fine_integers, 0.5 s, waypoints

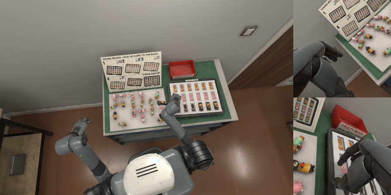R 420 -340 966, 0 -1 -100, 68 -73 1, 16, tips 17 24 123, 26 69 125, 6 44 74, -13 40 66. L 419 249 1111, 0 -1 -100, -89 45 0, 96, tips 17 13 122, 29 -106 123, 6 -107 125, -18 -107 121. Base. Camera 129 -19 2093, 33 -13 -93, -39 -92 -1
42039,-33951,96581,29181,11431,28,1609,1699,2370,12345,2550,6884,12482,560,4373,7441,-1309,3999,6646,41914,24901,111137,16503,-26680,77,9600,1694,1269,12195,2906,-10602,12347,560,-10693,12458,-1799,-10700,12100,0,0,0

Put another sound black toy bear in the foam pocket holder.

44779,-29528,95961,28409,13404,102,1609,1628,2340,12398,2546,6987,12481,560,4390,7388,-1314,4012,6637,41929,24903,111134,16504,-26679,75,9600,1694,1266,12196,2906,-10599,12349,560,-10691,12459,-1799,-10701,12099,-2,-3,3
